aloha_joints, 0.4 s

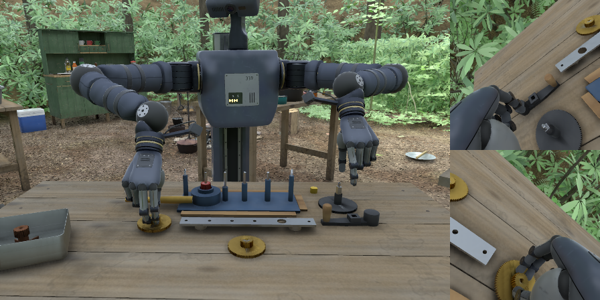R joints 94 55 -105 96 57 -58 66, 623 -311 27, -1 0 -100, 98 -21 -1, 15, tips 15 32 123, 23 63 125, 6 62 125, -10 42 56, -22 42 51. L joints 90 43 -90 101 -119 65 -128, 607 147 83, 0 0 -100, -98 21 0, 50, tips 15 -2 125, 15 -90 126, 6 -44 75, -10 -40 66, -22 -39 60. Torso joints 583. Base. Camera 1305 -274 360, -95 17 -27, 18 98 -1
[1.564, 0.749, -1.574, 1.757, -2.071, 1.133, -2.227, 0.52, 0.015, -0.002, 0.125, 0.015, -0.090, 0.126, 0.006, -0.044, 0.075, -0.010, -0.040, 0.066, -0.022, -0.039, 0.060, 1.635, 0.960, -1.841, 1.671, 0.992, -1.013, 1.146, 0.16, 0.015, 0.032, 0.123, 0.023, 0.063, 0.125, 0.006, 0.062, 0.125, -0.010, 0.042, 0.056, -0.022, 0.042, 0.051, 0.583, 0.000, 0.000, 0.000]

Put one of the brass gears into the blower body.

[1.566, 0.751, -1.573, 1.759, -2.069, 1.134, -2.228, 0.25, 0.015, -0.020, 0.124, 0.015, -0.072, 0.125, 0.006, -0.044, 0.074, -0.010, -0.040, 0.066, -0.021, -0.040, 0.060, 1.745, 0.930, -1.821, 1.810, 1.038, -1.173, 1.233, 0.01, 0.017, 0.047, 0.119, 0.023, 0.054, 0.122, 0.006, 0.054, 0.122, -0.011, 0.042, 0.056, -0.022, 0.042, 0.051, 0.582, 0.000, 0.000, 0.000]
